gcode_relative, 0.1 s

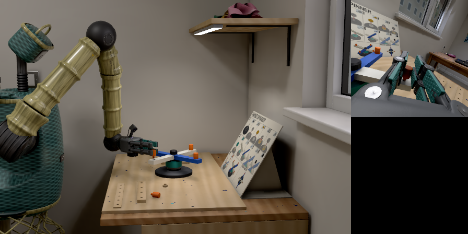R 579 -52 139, 77 -64 1, -64 -77 0, 18. Camera 696 -1840 519, -1 99 -14, 100 1 -1

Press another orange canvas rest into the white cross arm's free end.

G91 G1 X2.1 Y-0.5 Z-3.0 A0.1 B-0.5 C0.1 S10.5
